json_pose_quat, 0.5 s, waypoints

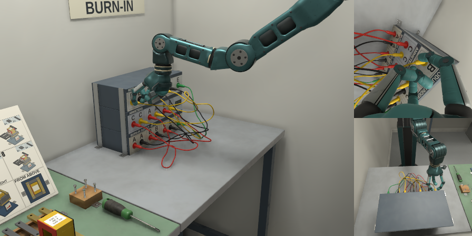R 686 150 1058, 64 7 -76, 77 -5 64, 32, tips 0 30 106, 19 11 151, -19 11 151. Base. Camera -133 1079 1441, 55 -77 -34, -82 -58 -1
{"arm": {"position": [0.686, 0.150, 1.058], "rotation": [0.211, 0.673, 0.655, 0.270], "gripper": 0.032, "thumb": [0.000, 0.030, 0.106], "index": [0.019, 0.011, 0.151], "middle": [-0.019, 0.011, 0.151]}, "base": [0.000, 0.000, 0.000]}

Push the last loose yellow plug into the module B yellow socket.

{"arm": {"position": [0.673, 0.155, 1.072], "rotation": [0.242, 0.663, 0.642, 0.300], "gripper": 0.030, "index": [0.017, 0.010, 0.152], "middle": [-0.017, 0.010, 0.152]}}
